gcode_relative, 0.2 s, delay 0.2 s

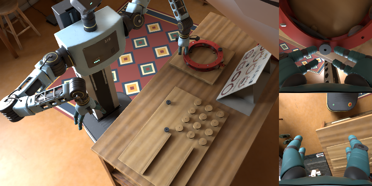R 355 -241 214, 0 0 -100, 0 100 0, 112, tips 19 -66 131, 19 66 131, -19 66 131, -19 -66 131. L 235 475 53, -1 1 -100, 71 -70 -1, 34, tips 19 25 109, 19 -25 110, -19 -25 109, -19 25 110. Base. Camera 1030 -386 1248, -49 32 -81, 62 78 -7

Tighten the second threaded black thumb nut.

T2 G91 G1 X0.0 Y0.0 Z0.0 A0.0 B0.0 C0.0 S25.7
T2 M100 (thumb) 0.0 -5.9 0.0
T2 M100 (index) 0.0 3.8 -0.9
T2 M100 (middle) 0.0 5.3 -0.1
T2 M100 (ring) 0.0 -4.5 -1.0
